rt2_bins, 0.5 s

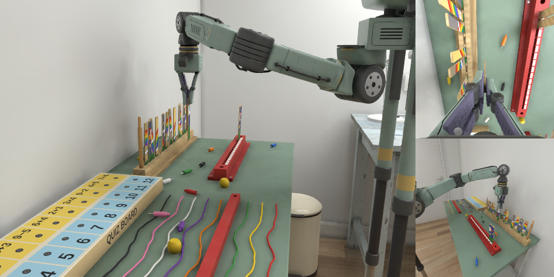R 751 -66 956, 1 0 -100, -100 0 -1, 2. Base. Camera 395 1236 1145, 21 -95 -23, -98 -22 0

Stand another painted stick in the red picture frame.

0 47 81 125 128 128 128 255 128 128 128
